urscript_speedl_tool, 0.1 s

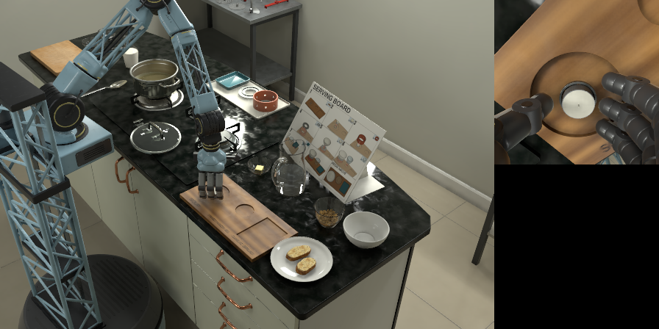R -122 1336 1649, 1 100 -3, -9 -3 -100, 50, tips 0 -38 175, 30 35 178, 0 36 178, -30 35 178. Base. Camera 1367, 0 60 80, 100 0 0

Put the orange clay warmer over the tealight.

speedl(in_tool([0.031, -0.150, -0.109, 0.01, 0.09, -0.26]), a=5)
rq_move(139)
set_thumb([0.000, -0.043, 0.000])
set_index([0.000, 0.029, 0.000])
set_middle([0.000, 0.037, 0.000])
set_ring([0.000, 0.041, 0.000])
set_base([0.000, 0.000, 0.00])
